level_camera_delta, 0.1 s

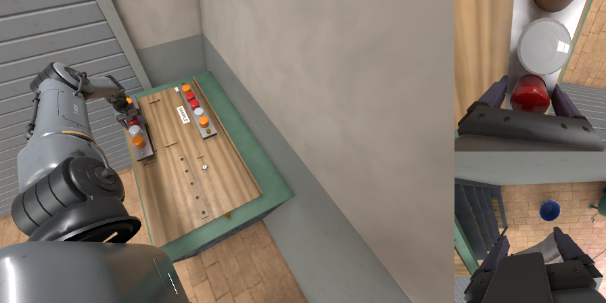R 358 564 -228, 0 100 0, 57 0 -82, 94. L -511 762 596, 0 100 0, -90 0 -44, 85. Base. Head 55 61. Camera 831, 0 88 48, 100 0 0

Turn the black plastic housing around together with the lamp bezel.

R500500501500500500500 L499497502501500500490 B500500500
